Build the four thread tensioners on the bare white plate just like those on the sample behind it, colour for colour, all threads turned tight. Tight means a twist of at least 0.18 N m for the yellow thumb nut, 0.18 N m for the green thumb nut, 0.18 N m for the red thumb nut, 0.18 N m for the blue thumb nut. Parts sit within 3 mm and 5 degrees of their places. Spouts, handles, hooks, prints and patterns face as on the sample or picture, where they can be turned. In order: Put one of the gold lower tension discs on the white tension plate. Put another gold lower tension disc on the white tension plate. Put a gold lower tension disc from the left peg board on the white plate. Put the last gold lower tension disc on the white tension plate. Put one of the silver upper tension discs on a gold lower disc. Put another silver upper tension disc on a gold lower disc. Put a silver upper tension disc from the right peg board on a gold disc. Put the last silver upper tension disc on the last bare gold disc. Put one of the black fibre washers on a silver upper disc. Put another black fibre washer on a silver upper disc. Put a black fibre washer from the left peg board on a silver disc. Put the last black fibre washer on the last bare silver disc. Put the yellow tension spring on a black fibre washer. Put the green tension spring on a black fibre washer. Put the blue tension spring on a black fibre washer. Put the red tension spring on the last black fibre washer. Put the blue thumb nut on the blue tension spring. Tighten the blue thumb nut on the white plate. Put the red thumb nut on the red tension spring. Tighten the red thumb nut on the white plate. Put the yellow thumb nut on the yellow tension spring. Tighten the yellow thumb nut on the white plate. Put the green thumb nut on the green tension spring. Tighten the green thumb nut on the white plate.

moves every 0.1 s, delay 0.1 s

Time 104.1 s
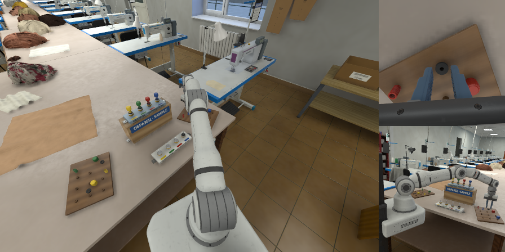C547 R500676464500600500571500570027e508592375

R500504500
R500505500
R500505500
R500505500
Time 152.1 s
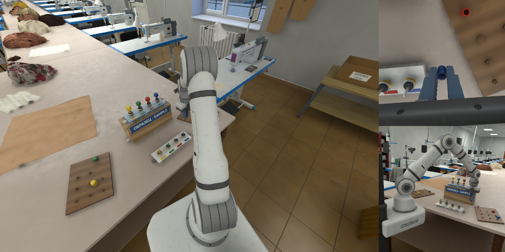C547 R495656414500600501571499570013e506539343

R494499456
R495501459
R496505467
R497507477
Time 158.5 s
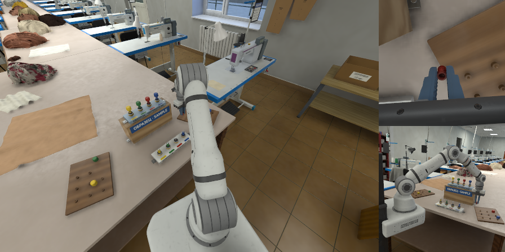C547 R489664433500600500571500570013e502551354

R493484452
R493488451
R492491450
R492494450
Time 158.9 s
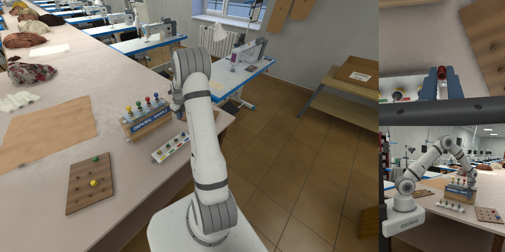C547 R486657412500600501571499570013e502538340

R492496451
R493498454
R494501458
R495505467
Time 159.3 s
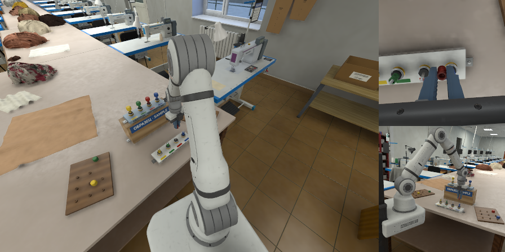C547 R482656394500600501571499570013e501531331

R496507477
R498508488
R499507496
hold
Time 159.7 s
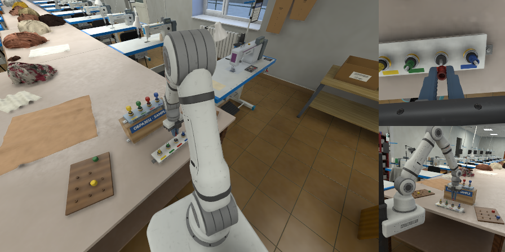C547 R481659383500600500571500570013e500529327

R500501500
hold
hold
R500503500
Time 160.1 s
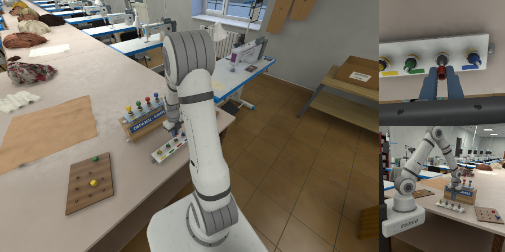C547 R481660383500600500571500570013e500529327

R500506500
R500509500
R500511500
R500513500
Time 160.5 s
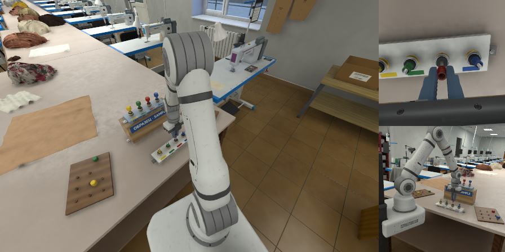C547 R481663383500600500571500570013e499531330

R500514500
R500511500
R500507500500500500510
R500503500500500500506
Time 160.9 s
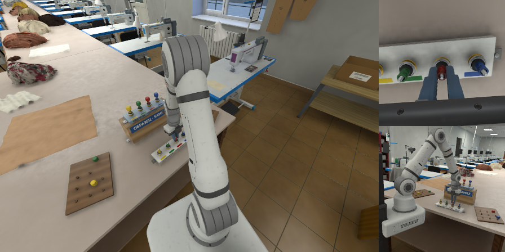C547 R481668383500600500571500570013e498533333

hold
hold
hold
hold
R500493500
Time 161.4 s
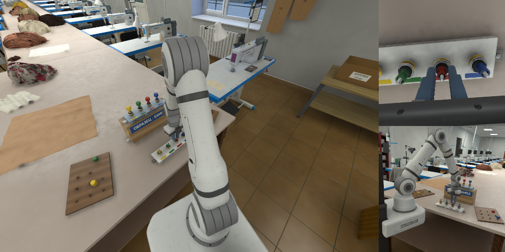C547 R481668383500600500571500570019e498533333

R501484500
R503474502
R506467507500500500513
R514463517
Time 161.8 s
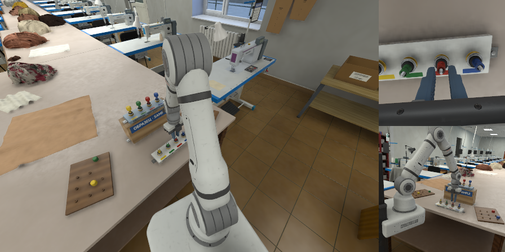C547 R481662383500600500571500570019e499530329

R522463527
R528469535
R531477539
R532484542
